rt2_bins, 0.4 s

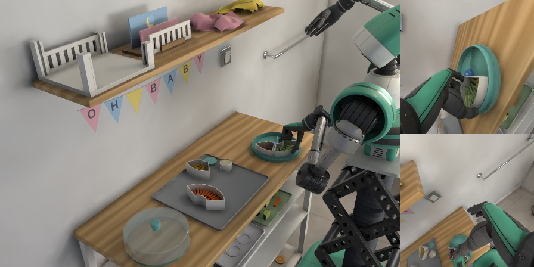R 403 -269 494, 33 73 -60, 66 -63 -41, 96, tips 15 -12 123, 21 106 124, 4 106 125, -13 107 122, -28 104 102. L 356 14 45, 16 49 -86, -95 32 0, 46, tips 15 -5 125, 15 -88 125, 6 -45 63, -10 -43 56, -22 -41 51. Base. Camera -252 1417 1007, 53 -68 -51, -80 -59 -4

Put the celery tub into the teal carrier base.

0 128 128 128 128 128 128 0 128 128 128 128 128 128 128 128 128 128 128 128 128 128 128 128 129 146 128 128 128 113 128 134 128 128 122 128 128 128 131 128 129 131 128 129 129 128 128 128
